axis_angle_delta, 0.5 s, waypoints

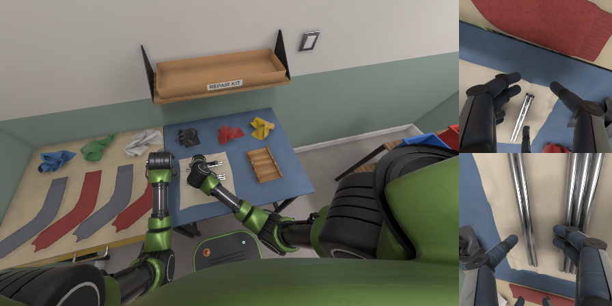R 514 36 813, 28 0 -96, -96 4 -28, 56, tips 0 -37 147, 12 36 148, -12 36 148. L 530 181 842, 6 0 -100, 98 21 6, 46, tips 0 32 146, 12 -31 147, -12 -31 146. Base. Camera 100 -15 1604, 51 -12 -85, -23 -97 0

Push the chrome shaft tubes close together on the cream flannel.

right position: 0.0 -0.2 0.6; rotation: 0.07 0.99 -0.16 6.4; gripper: 7.1; thumb: 0.0 -0.7 -0.1; index: 0.0 0.8 -0.1; middle: 0.0 0.8 -0.1
left position: 0.0 0.0 0.0; gripper: 4.6; thumb: 0.0 0.0 0.0; index: 0.0 0.0 0.0; middle: 0.0 0.0 0.0
base: 0.0 0.0 0.0
